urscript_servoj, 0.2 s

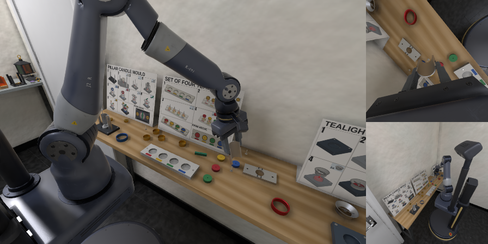R joints 46 30 93 0 40 -109, 395 -351 167, 19 -21 -96, -87 42 -27, 45. Torso joints 506. Base. Camera -92 -452 535, 73 46 -51, 54 -84 1
servoj([0.8073, 0.5267, 1.6259, -0.0051, 0.7012, -1.9078])
rq_move(152)
set_torso([0.506])
set_base([0.000, 0.000, 0.0000])

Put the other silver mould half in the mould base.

servoj([0.7185, 0.3457, 1.8449, 0.0044, 0.5388, -2.0047])
rq_move(175)
set_base([0.000, 0.000, -0.0001])
